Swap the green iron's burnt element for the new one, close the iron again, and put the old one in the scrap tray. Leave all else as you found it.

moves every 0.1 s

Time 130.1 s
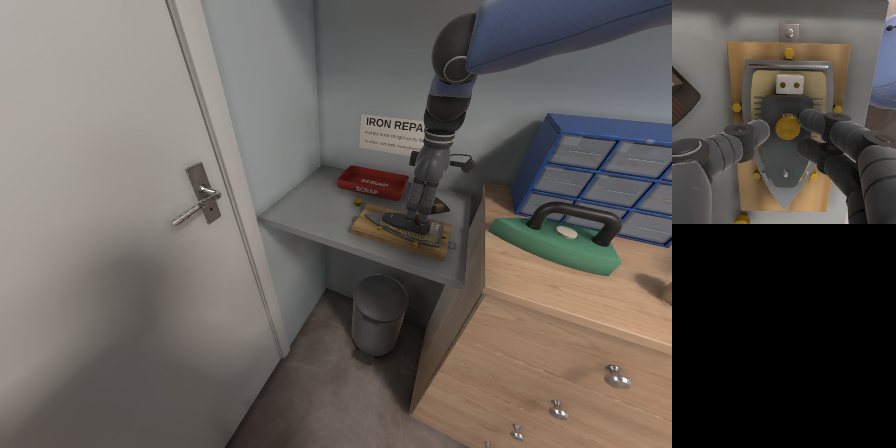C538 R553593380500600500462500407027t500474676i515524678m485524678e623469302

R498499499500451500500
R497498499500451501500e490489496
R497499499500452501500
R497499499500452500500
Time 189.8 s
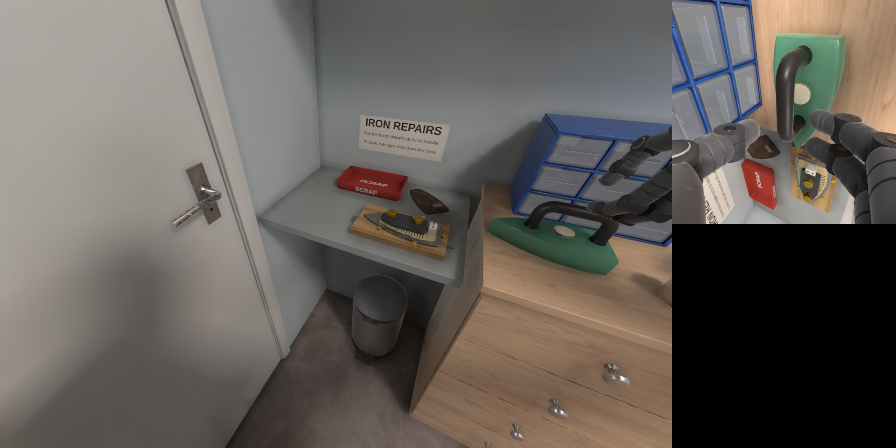C538 R620557343499586551456545422045t500465676i515533678m485533678e682497215

R505505499e510523495
hold
hold
hold
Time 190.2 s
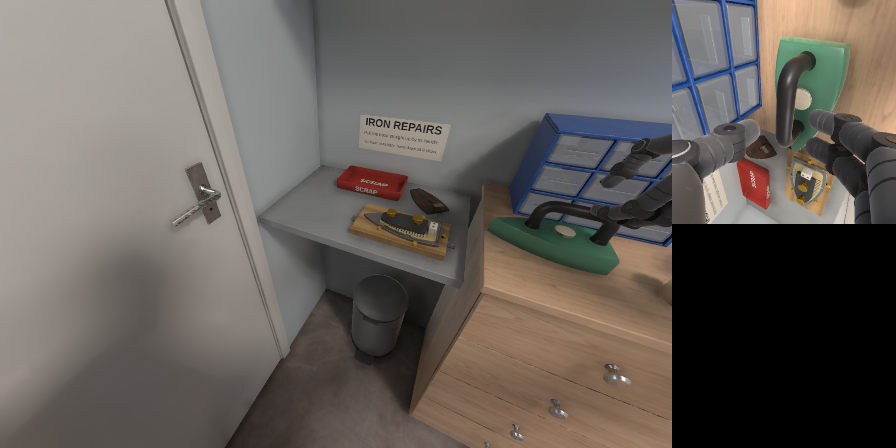C538 R620558343499586551460546421045t500465676i515533678m485533678e684502214

hold
R499508505t500502500i500498500m500497500
R497517510t500504500i500496500m500496500
R497520511
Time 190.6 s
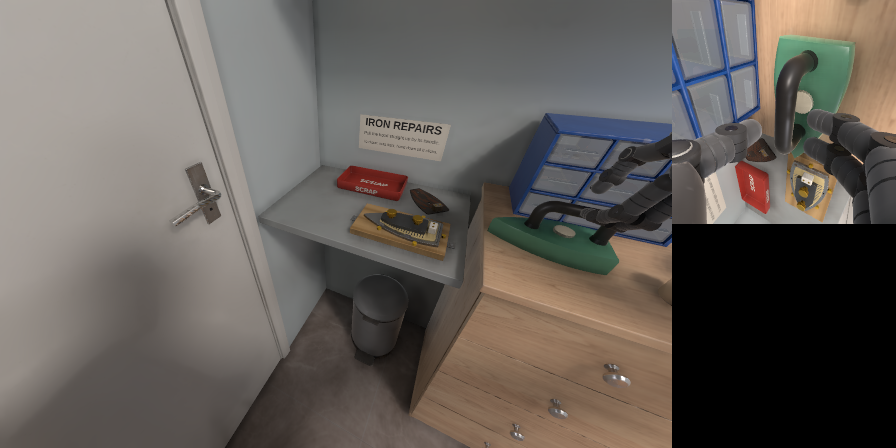C538 R620563346499586551459546421040t500468676i515531678m485530678e684502216

R498517510t500506499i500495499m500494499
R498515508t500502500i500498500m500497500e503505504
R498512508t500509500i500490500m500489500
R498507504t500510501i500490501m500489500
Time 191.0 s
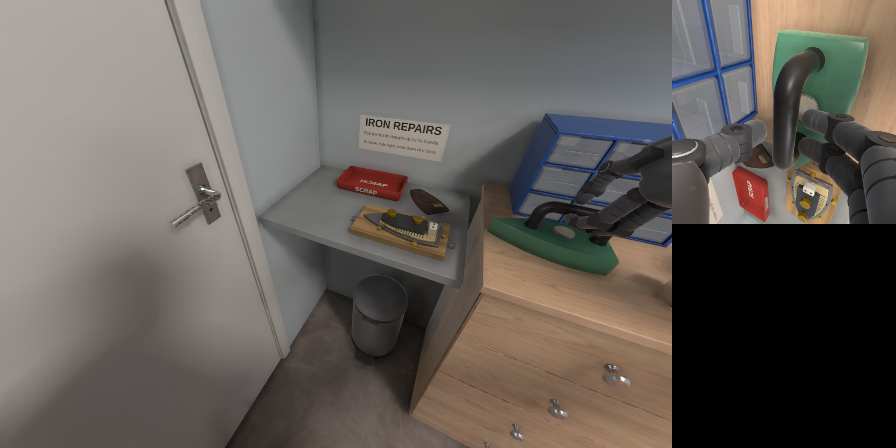C538 R620570350499586551459546421027t500474676i515524678m485523678e684503220

R499502501t500510501i500489501m500489500
Rt500504500i500495500m500500499
Rt500509496i500494497m500493497
Rt500523489i500483492m500482492
Rt500534481i500473487m500472488
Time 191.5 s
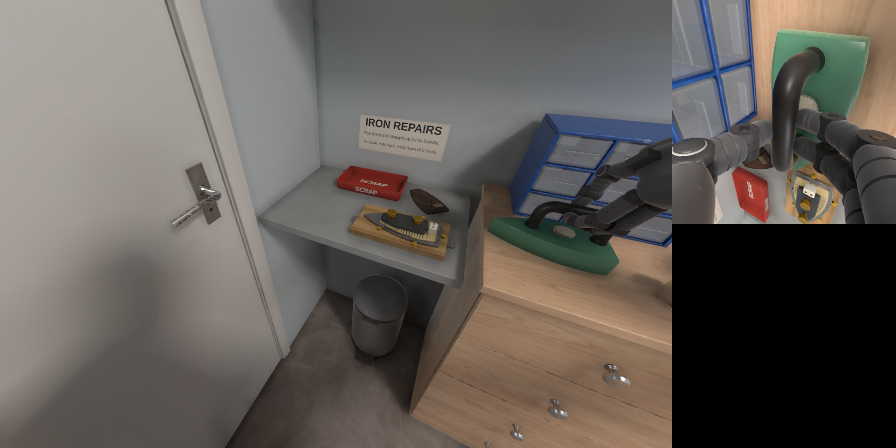C538 R620570350499586551459546421018t500479676i515520678m485520678e685503220

R498497499t500535481i500472487m500471487
R496490500t500535481i500471487m500471487
R493483502
R481481507
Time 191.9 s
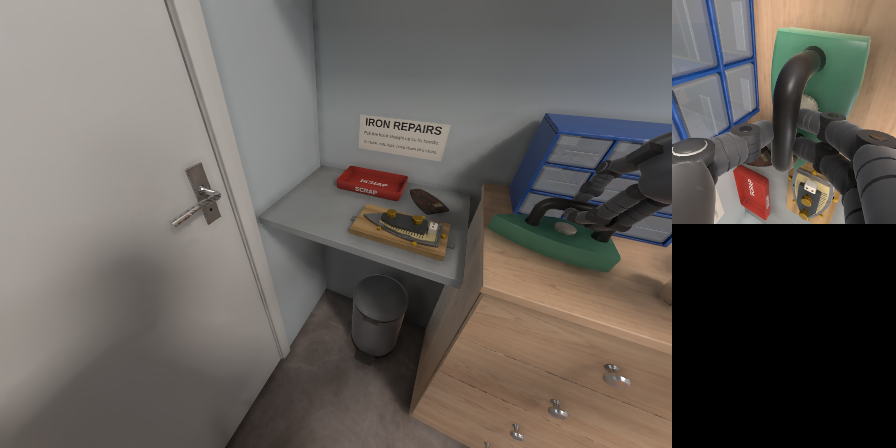C538 R619567350499586551459546421017t500480676i515519678m485519677e683501221

R469484512e488476519
R460488516500499499500e483471527
R455490518e482471531
R453493518500499500500e480473534
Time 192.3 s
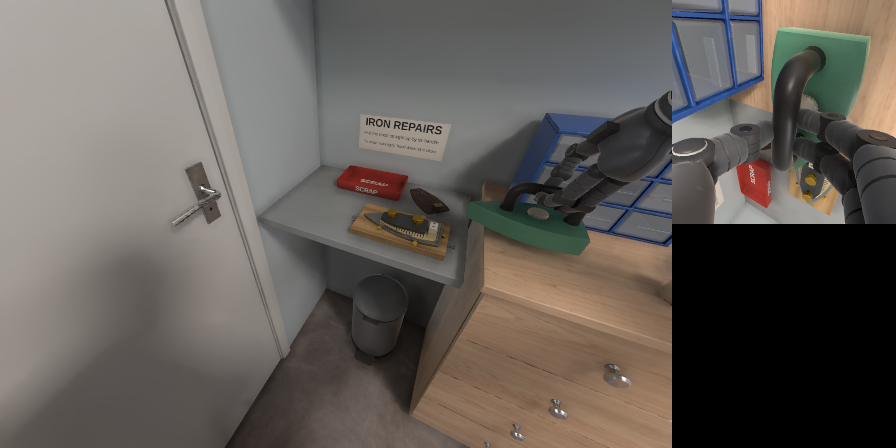C538 R603562357499586551460547421017t500480676i515519678m485519677e676487233

R453495518e479475535
R454497518500499500500e478478536
R454497519501498500500e477480536
R453498518e475482536
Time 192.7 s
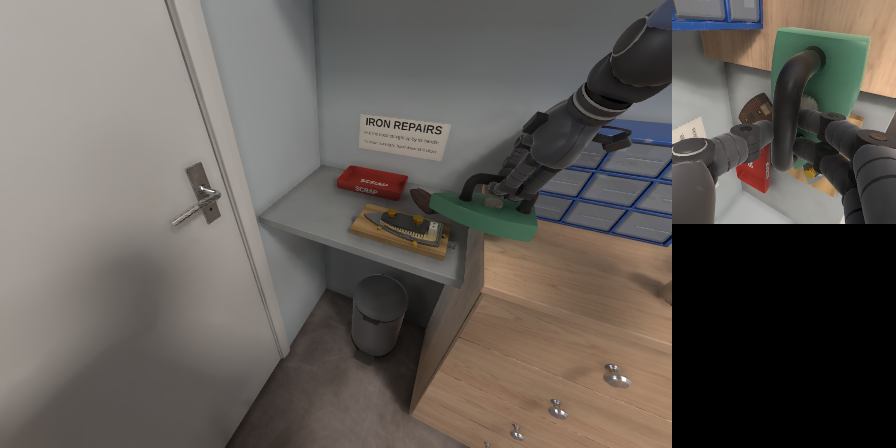C538 R586561364499586551461547420017t500480676i515519678m485519677e664475250

R453499518e473483537
R453500518500499500500e472485537
R454502519e471487537
R454504518500498501500e471490536
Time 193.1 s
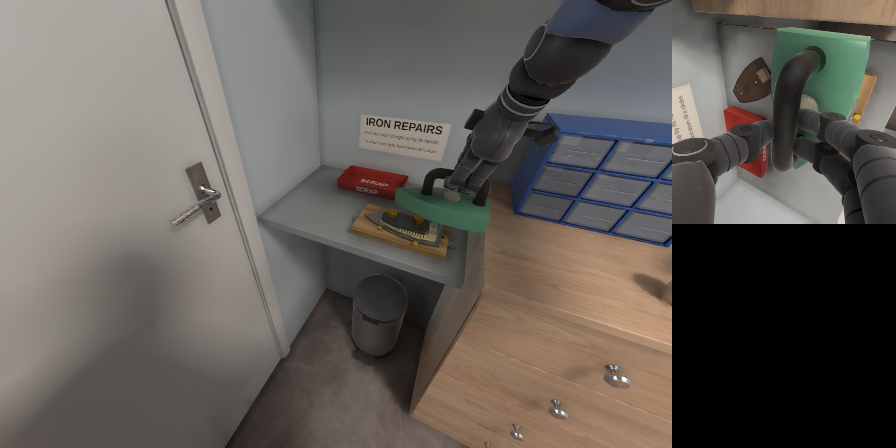C538 R563562374499586551463546420017t500480676i515519678m485519677e649466267

R457506516e472493534
R467509512
R478510508
R490506503501499500500
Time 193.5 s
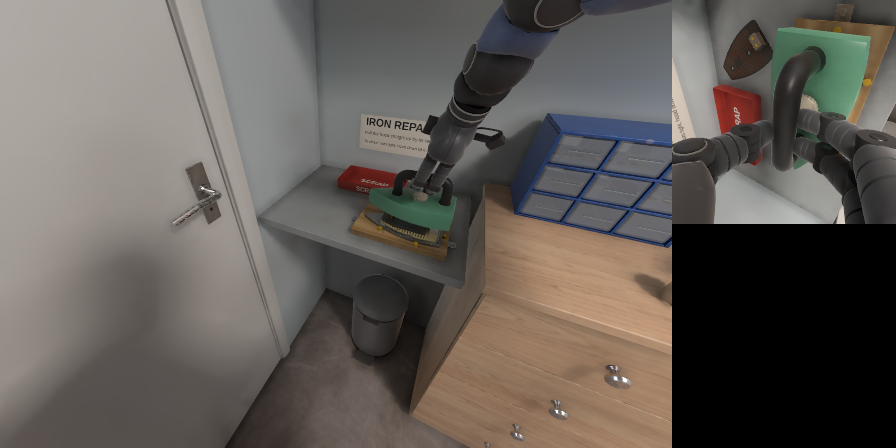C538 R550566379498587550463546419017t500480676i515519678m485519677e639464280

hold
R499497499
hold
hold
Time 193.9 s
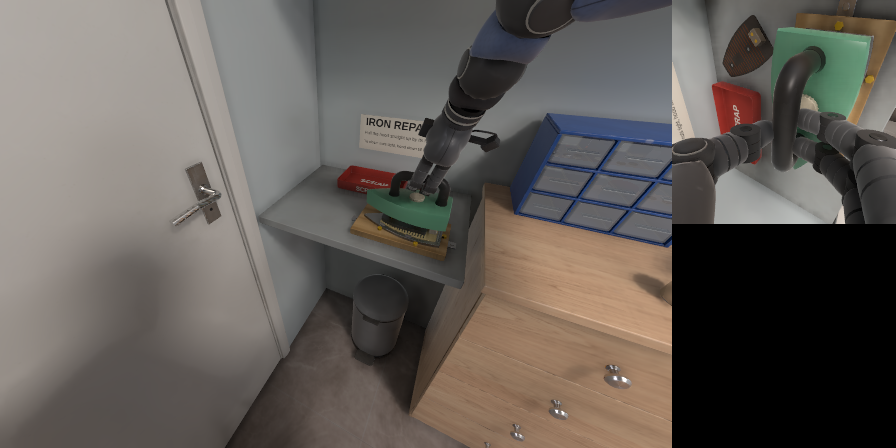C538 R548567380497586551464547419017t500480676i515519678m485519677e638464281

hold
R499508499500500502500
R499517500499500503500
R500519500
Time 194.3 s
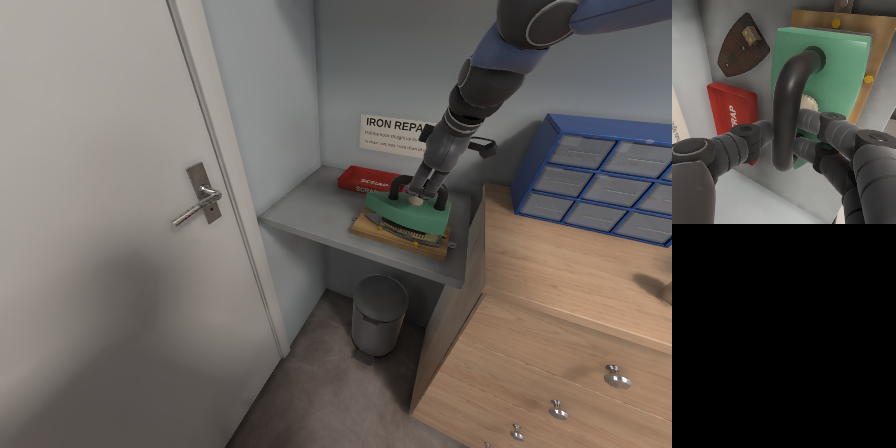C538 R548571380495586550463545419017t500480676i515519678m485519677e641467283

R499515499500499501500e505509505
R497512498
R498510498
R499510499
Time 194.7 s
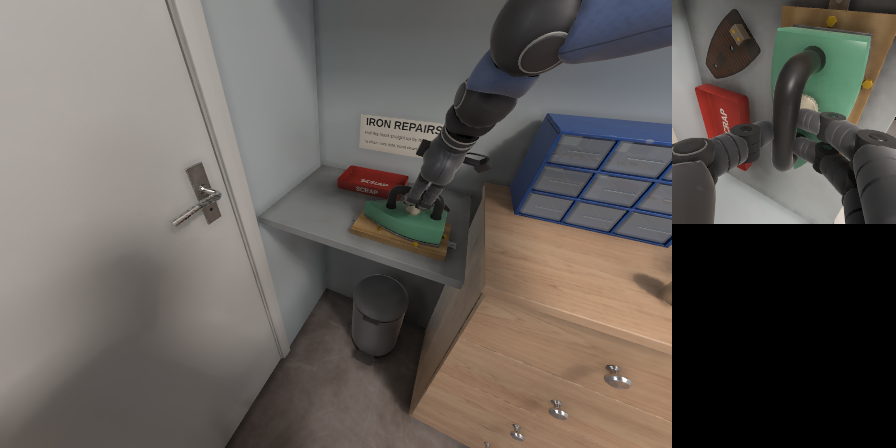C538 R548578380494586550463545419016t500480676i515519678m485519677e642470285

R499509500
R499512500
R499514500
R499509500
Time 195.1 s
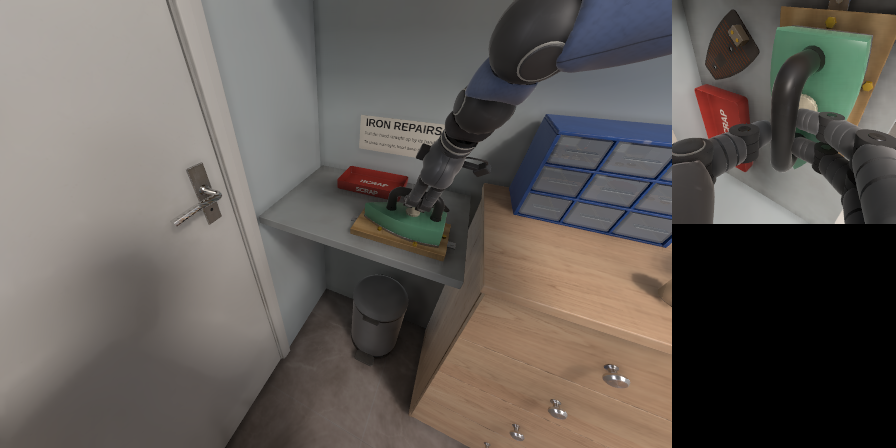C538 R548579380494586551463546419016t500479676i515518677m485518677e642471286

R499504500
R499499500
R499495500e498497497
R498495500e499497498
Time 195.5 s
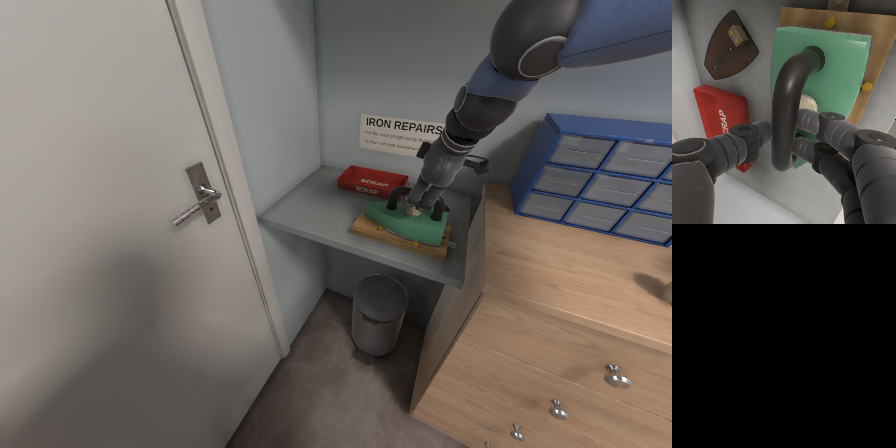C538 R548578380494586550463545419016t500479675i515518677m485518677e642470285

R498495500
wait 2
R498497500t500518492i500485494m500485494
Rt500499500i500499500m500499500
Rt500499500i500501500m500501500
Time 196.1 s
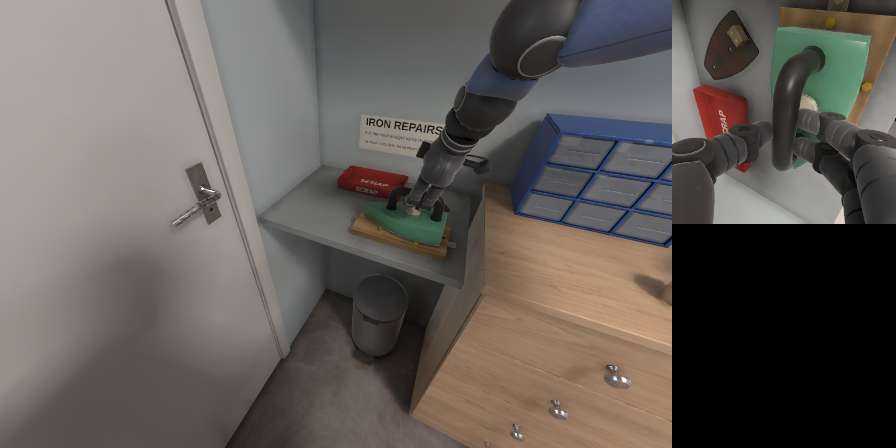C538 R548578380494587550463544418018t500479676i515520678m485519678e642470285

R498496499t500498500i500502500m500502500
R499489494t500497500i500503500m500503500
R501480490500500499500t500500499i500499500m500499500
R505472490498498498500t500499500i500502500m500503500
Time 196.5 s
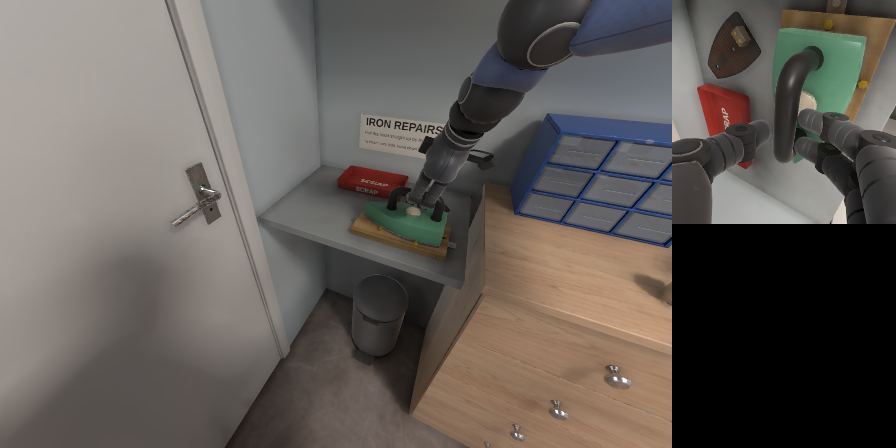C538 R548575378494586550463545419024t500476676i515523678m485522678e642468282

R510469496496495496500t500498501i500503500m500503500e502490482
R520474512495490492500t500497501m500504500e498491489
R528483526494485488500e495496500
R531495536495482487500t500498500e494501509
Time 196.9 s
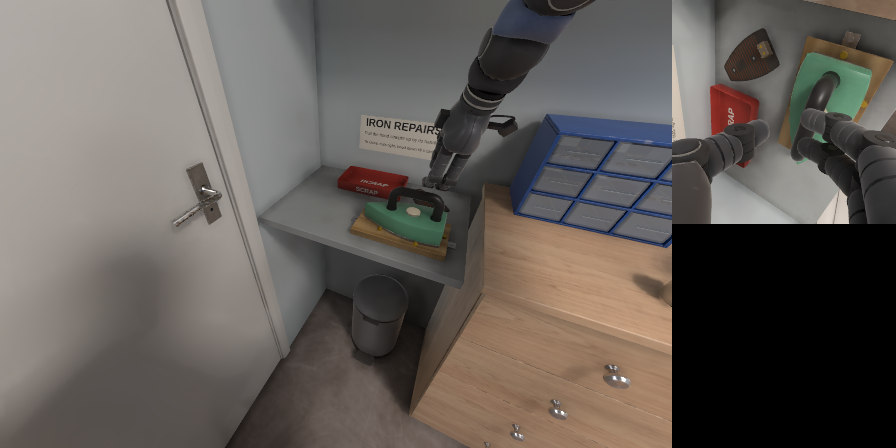C538 R557564382497590543481542411029t500474676i515525679m485525678e641465278

R530505539495482488500m500501500e493504515
R529514538491483491500e488507525
R526520536485484493500
R521527532482486496500
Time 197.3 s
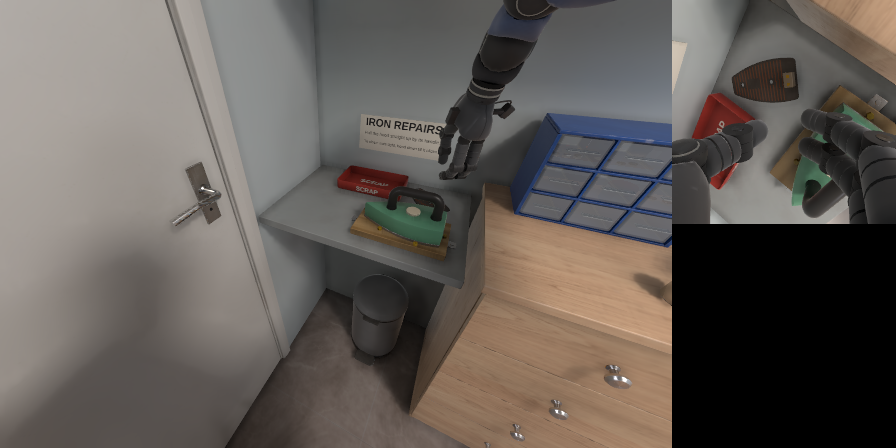C538 R569568397500595532507532405030t500473676i515526679m485526678e635466288

R517532527481489497500
R513538520483492498500
R508541515487494499500e475520540
R505537508492496500500e486519529
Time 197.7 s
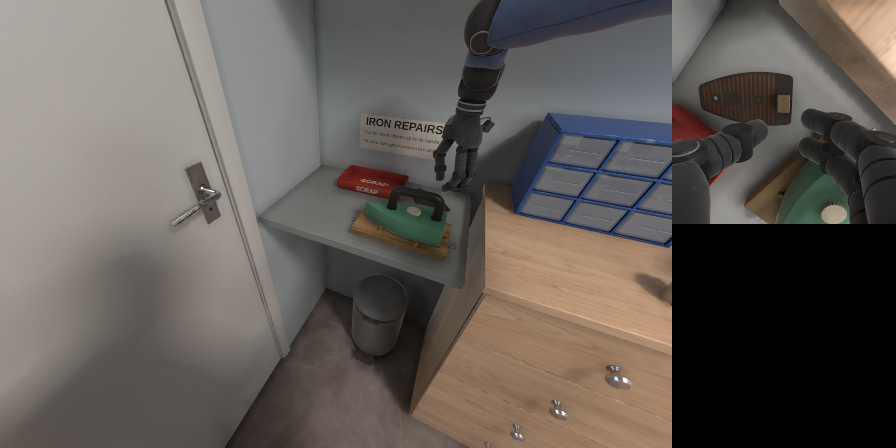C538 R577586407499600503524503403030t500473676i515526679m485526678e623473306

R502527502
R500514499500500499500
hold
hold
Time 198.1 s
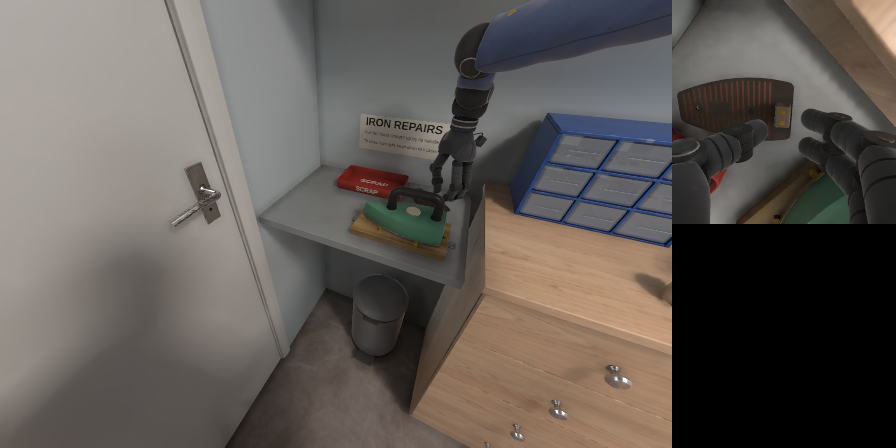C538 R578594408500600500526500403030t500473676i515526679m485526678e622477310

hold
R499506500500499500500
R499514501e507517509
R499517501e513524510
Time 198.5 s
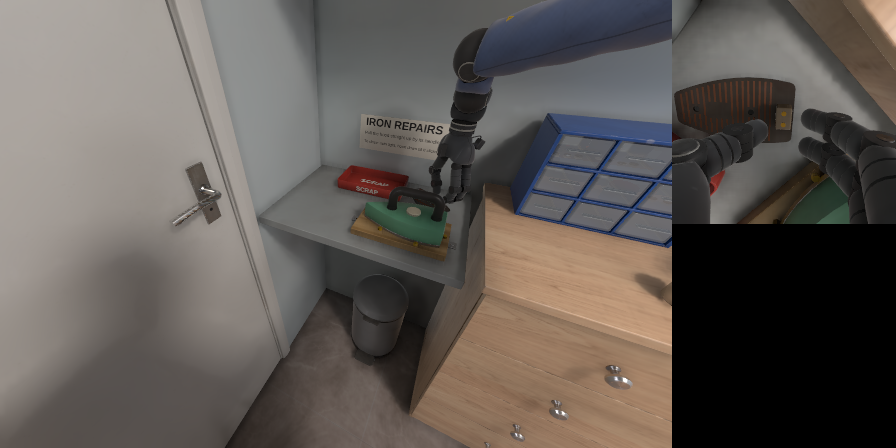C538 R578597409500600500526500404030t500473676i515526679m485526678e623480312

R499517500e511521509
R498514499
R498512499t500503501i500495500m500496500
R498507499t500511501i500494500m500489500
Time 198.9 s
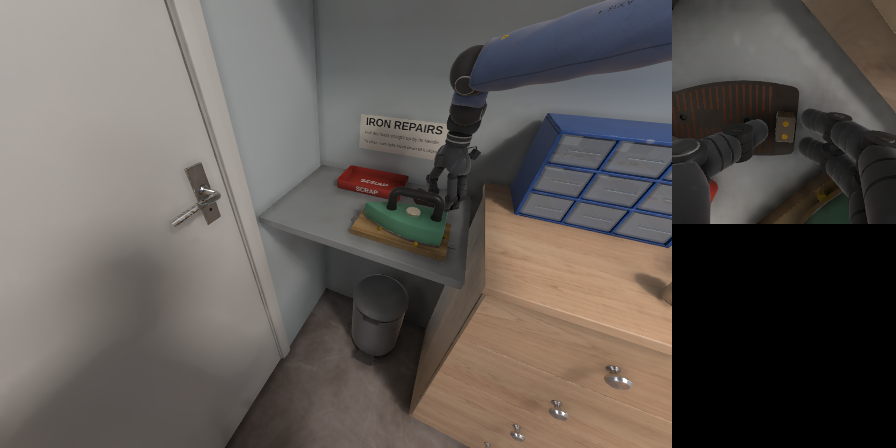C538 R577604409500600500526500404029t500473676i515525679m485525678e626486314

Rt500511500m500489500
Rt500506500i500494500m500495500
Rt500501499i500494499m500500499
R499499499t500511496i500492497m500492497
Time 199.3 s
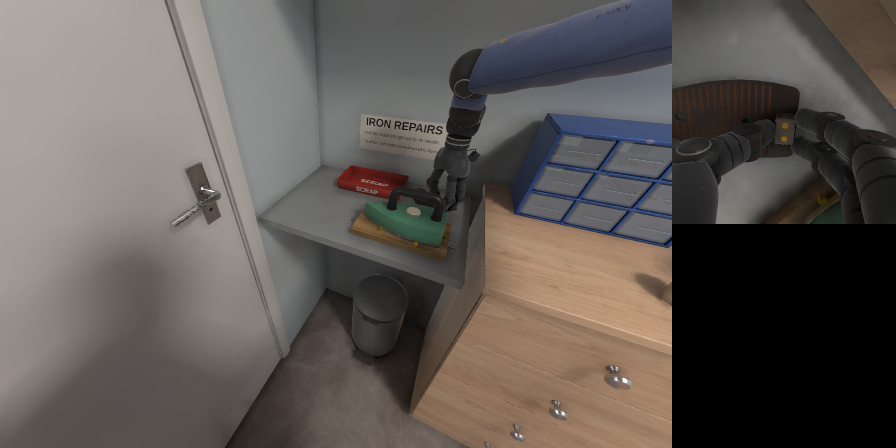C538 R577605409500600500526500404016t500480677i515519679m485519679e626486314

Rt500521491i500487494m500484494
R499497499t500528486i500482491m500478491
R499491499i500481492
R498483499t500526487
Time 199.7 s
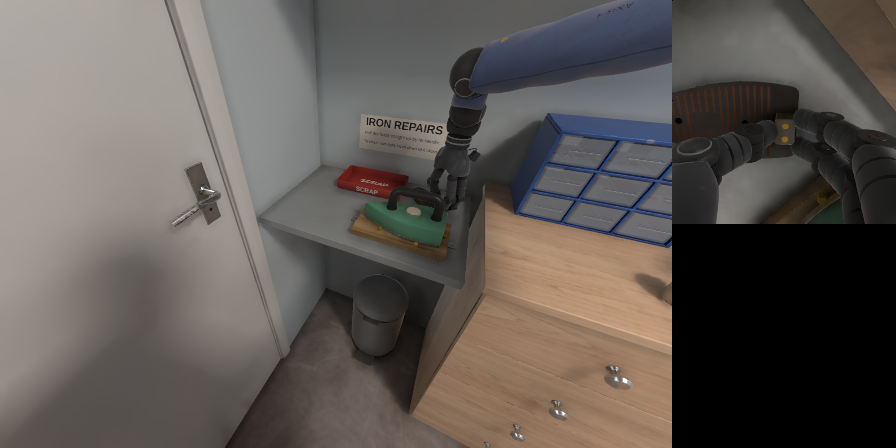C538 R577604408500600500526500404012t500483676i515518677m485518678e626486314

R492473498500504500500m500478491
R483466497500509500500
R469465496500518500500
R458471496500526499500e481493507
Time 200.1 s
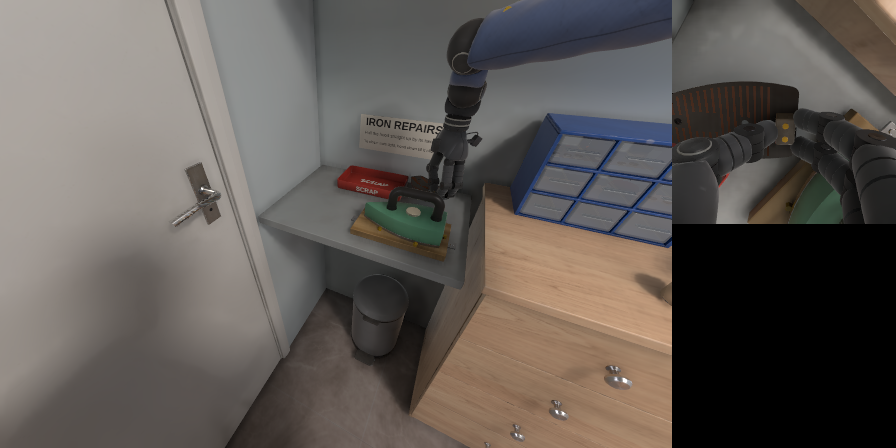C538 R573593408500600500517500401012t500483676i515518678m485518678e623481313

R451478500500533499500e476498514
R449483504500538500500e474504520
R449488511500542500500e471510524
R450492516500544500500e466513528
